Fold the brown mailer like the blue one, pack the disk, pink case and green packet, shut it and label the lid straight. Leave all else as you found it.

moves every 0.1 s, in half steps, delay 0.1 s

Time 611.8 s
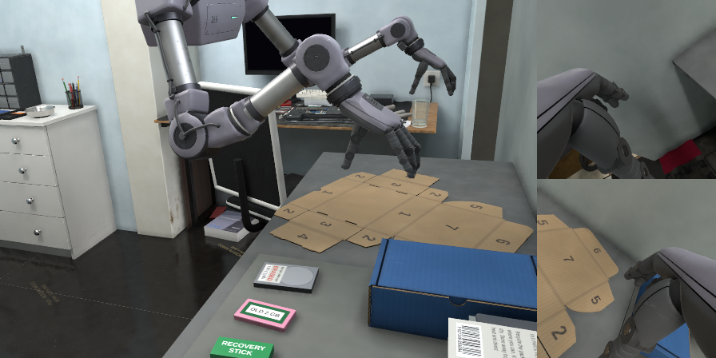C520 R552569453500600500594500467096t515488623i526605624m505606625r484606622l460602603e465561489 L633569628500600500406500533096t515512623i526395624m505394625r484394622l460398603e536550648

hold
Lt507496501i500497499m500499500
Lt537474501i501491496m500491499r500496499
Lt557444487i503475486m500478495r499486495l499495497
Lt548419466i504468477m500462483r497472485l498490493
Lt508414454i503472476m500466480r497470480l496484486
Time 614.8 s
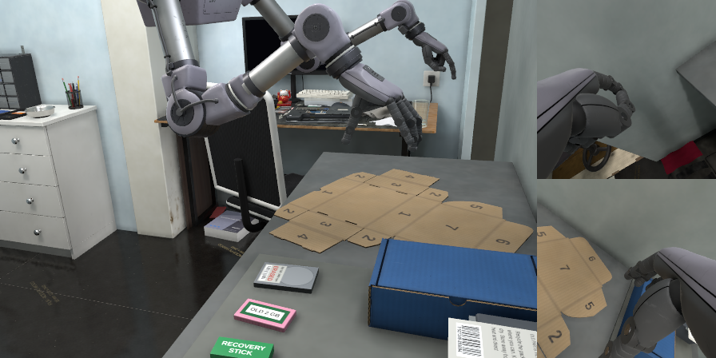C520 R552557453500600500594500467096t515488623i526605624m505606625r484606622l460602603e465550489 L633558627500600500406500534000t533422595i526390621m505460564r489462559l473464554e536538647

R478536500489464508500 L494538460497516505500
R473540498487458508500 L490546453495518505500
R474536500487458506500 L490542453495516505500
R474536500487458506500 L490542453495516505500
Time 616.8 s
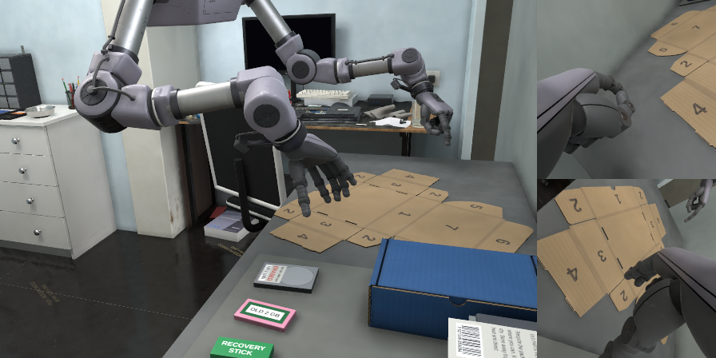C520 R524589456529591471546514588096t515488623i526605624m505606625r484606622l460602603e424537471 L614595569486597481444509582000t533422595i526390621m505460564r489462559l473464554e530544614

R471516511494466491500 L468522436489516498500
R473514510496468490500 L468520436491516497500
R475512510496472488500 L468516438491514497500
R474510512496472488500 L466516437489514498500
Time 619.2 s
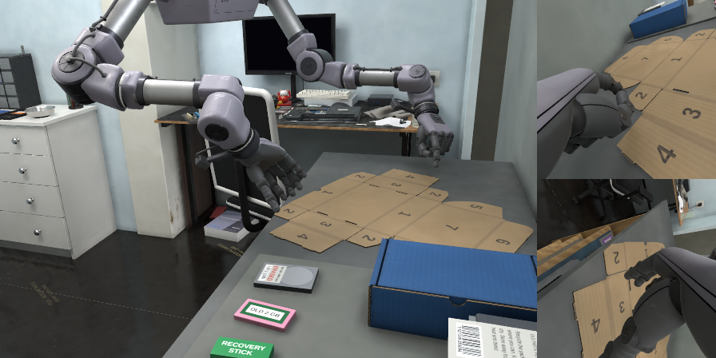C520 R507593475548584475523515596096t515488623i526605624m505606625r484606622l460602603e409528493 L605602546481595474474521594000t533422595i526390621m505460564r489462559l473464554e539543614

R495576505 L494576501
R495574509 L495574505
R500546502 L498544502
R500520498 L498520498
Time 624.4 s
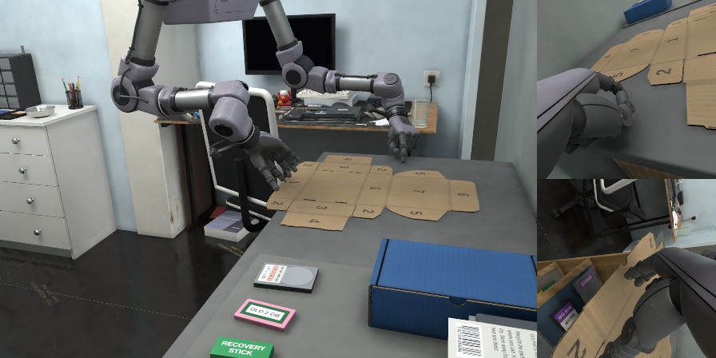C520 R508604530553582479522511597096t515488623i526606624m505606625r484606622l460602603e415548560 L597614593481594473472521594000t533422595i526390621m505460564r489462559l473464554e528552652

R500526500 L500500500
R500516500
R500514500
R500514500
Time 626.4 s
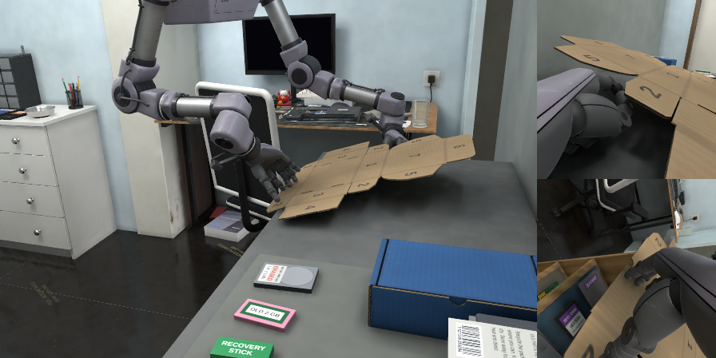C520 R508610530553582480522510597096t515488623i526606624m505607625r484606622l460602603e415549559 L584610569450564442455538581000t533422595i526390621m505460564r489462559l473464554e533551642

R500496500m500499501
R500488500
R500482500
R500476500i500499500m500500499
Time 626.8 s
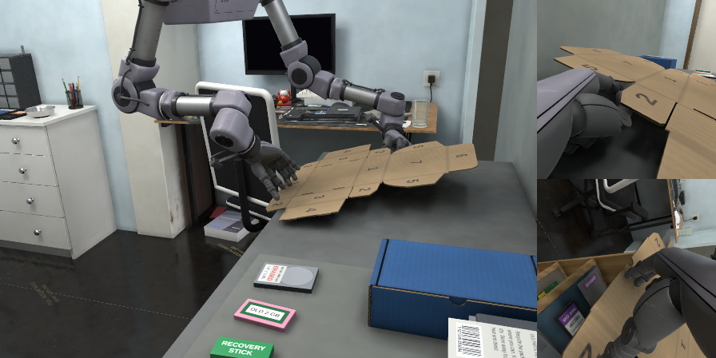C520 R508608530553582479522510597096t515488623i526606624m505606626r484606622l460602603e415549560 L584610569450564442455538581000t533422595i526390621m505460564r489462559l473464554e533552642

R502466500
R510462496502498500500
R542476483511494492500i500501500
R575494472518492485500
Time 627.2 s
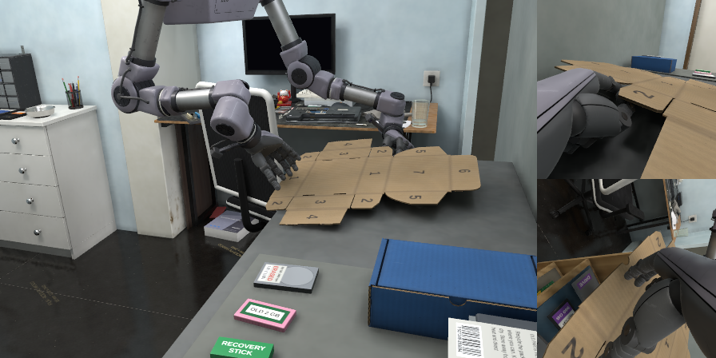C520 R511602529555582483521507598096t515488623i526605624m505606625r484606622l460602603e417550556 L583610569450564442455537581000t533422595i526390621m505460564r489462559l473464554e533552642

R582508467520490483500
R567516475518492487500
R537524488511496492500
R512532496 L500498502500502502500
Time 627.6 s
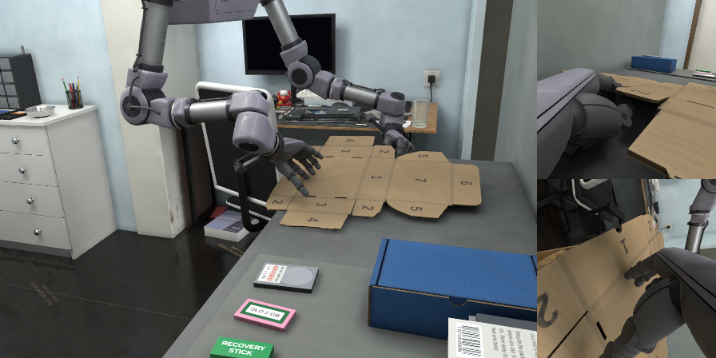C520 R526605524563578495515493599096t515488623i526606624m505606625r484606622l460602603e426554542 L584610569450564442455538581000t533422595i526390621m505460564r489462559l473464554e533552642

R500530500 L498494502499506504500
R500526500 L500490502497510505500t500500499
R498528500 L500488502495512507500
R498532500 L500488502495512507500
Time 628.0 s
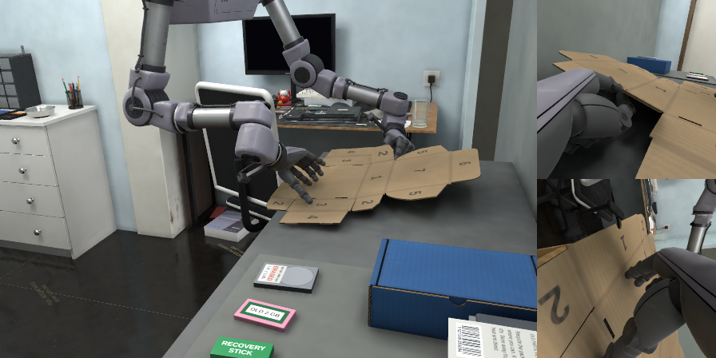C520 R526608524564577495516493598096t511486622i526607624m505606625r484606622l460602603e427554542 L583608569444561444458537583000t533422595i526392622m505460564r489462559l473464554e537550640

R498530502t505502501 Li500497499
Rt509503502i500498501 L500494500
Rt511504502 Li501494498
Rt512505503
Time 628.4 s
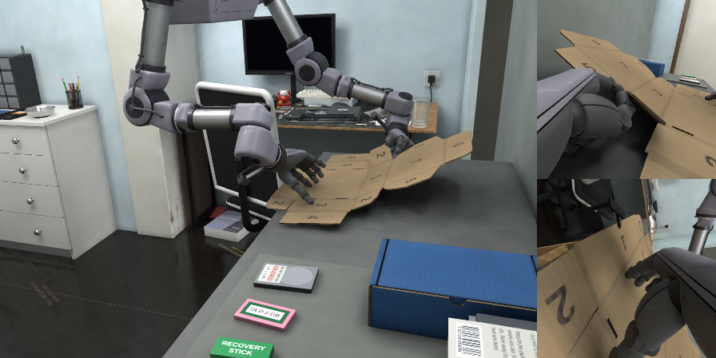C520 R526609524564577495516493598096t508485621i526607624m505606625r484606622l460602603e427554542 L583608569441560446460537584000t533422594i526394623m505460564r489462559l473464554e538549639

Rt513506503i500497501 L498494502500504500500t499500499i501493497
Rt514506503 L499484504501516504500
Rt515507503 L497474509503528506500i501492497
Rt516508503 L497468509509532503500t501500501i501493497
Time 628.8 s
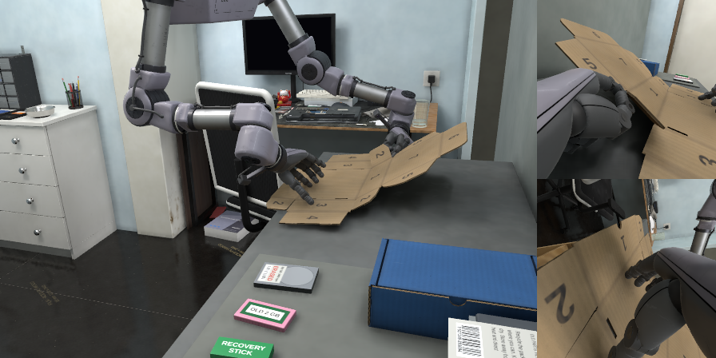C520 R526609524564577495516493599096t510485621i526607624m505606625r484606622l460602603e427554542 L583605570435559453468535588000t532422593i526391622m505460564r489462559l473464554e543547637

Rt517508503i500496501 L495470509512534500500t501500501
Rt517509503 L491474509507534495500i501494497
Rt517510504i500495502 L489478508499534492500
Rt514510503 L485484510494534489500i500502501
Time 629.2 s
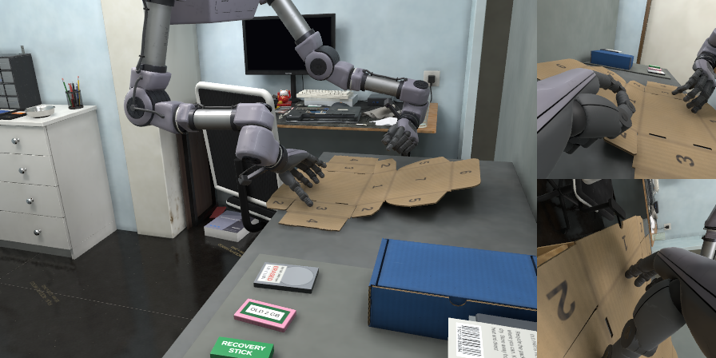C520 R526609523564577495516494599096t515486622i526607624m505606625r484606622l460602603e428554542 L581600572427563472491531595000t533422594i527385619m505460564r489462559l473464554e548543632

L483486509492530489500i499505502
Ri499494502 L470490513495520493500
Rt513509503 L456494519i500502501
Ri499493502 L445500523
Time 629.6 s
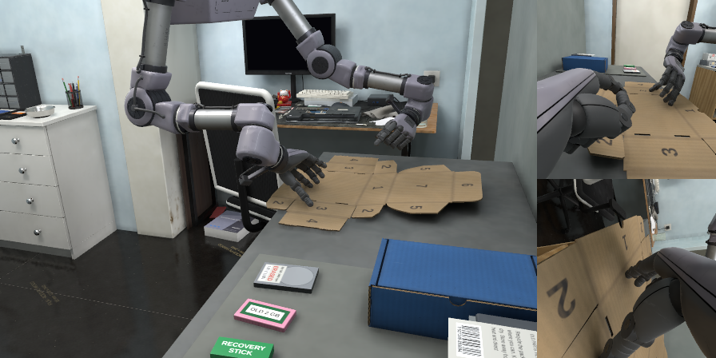C520 R527609523564577495515494599096t516487622i526607624m505606625r484606622l460602603e428554542 L575597575428566480507535594000t533422594i527389621m505460564r489462559l473464554e544545632

Rt512510503 L447504521
Ri499493502 L449508520
Ri499492503 L449514520
Rt512511503 L454520517
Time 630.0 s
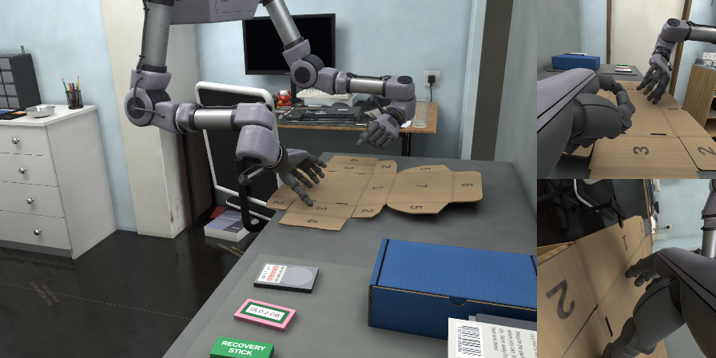C520 R526609523564577495515494599096t515486622i526607624m505606625r484606622l460602603e428554542 L564599579428566480506534594000t533422594i526389621m505460564r489462559l473464554e532552638

Rt512512503i499491503 L462522514
R492524503 L472520513
L479518509
Rt512513504i499491503 L489510506
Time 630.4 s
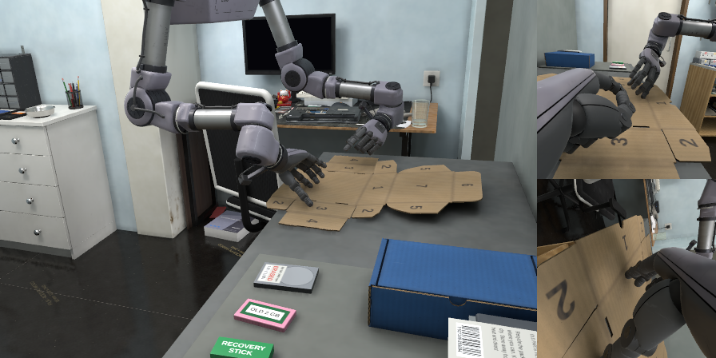C520 R527609523564577494516494599096t515486622i526607624m505606625r484606622l460602603e427554542 L558603581428566480506535594000t533422594i526390621m505460564r489462559l473464554e527553641

Rt512514504
Ri499490503
hold
Ri499489503
Rt512514504
hold
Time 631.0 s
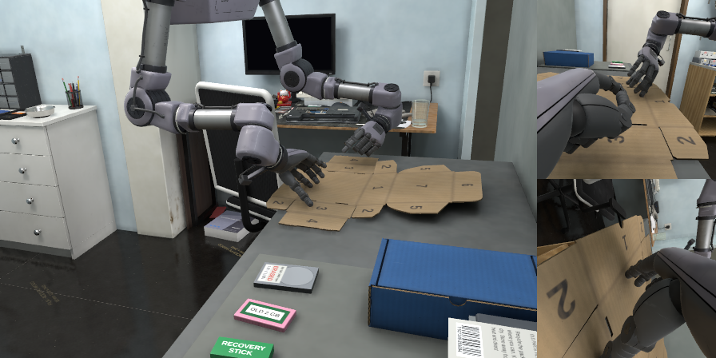C520 R527609523564577495515494599096t515487623i526608624m505606625r484606622l460602603e427554542 L557604581428566480506535594000t533422594i526390621m505460564r489462559l473464554e526554641

Rt512515504i499488504
Ri499487504
hold
Ri499487504
Ri499486504
Rt512516504
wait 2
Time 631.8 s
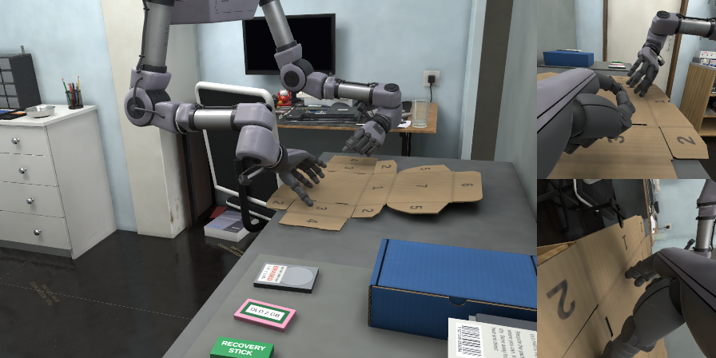C520 R526609523564577495516494599096t515486623i526607624m505606625r484606622l460602603e427554542 L557604581428566480506535594000t533422594i526390621m505460564r489462559l473464554e526554641

Ri499486504
Ri498485504
Rt511517503
hold
Rt512518504
Ri498484504
Rt512519504
hold
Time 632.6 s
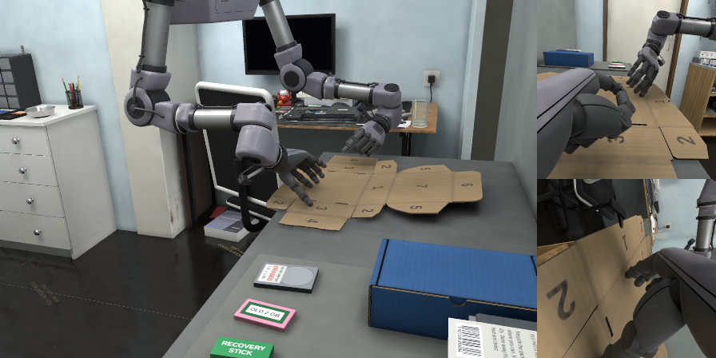C520 R526609523564577495516494599096t515486622i526607624m505606625r484606622l460602603e427554542 L557604581428566480506535594000t533422594i526390621m505460564r489462559l473464554e526554641

Ri498483504
Rt512519504
Rt512520505
hold
Ri498482504
Ri498483504
Rt512520505
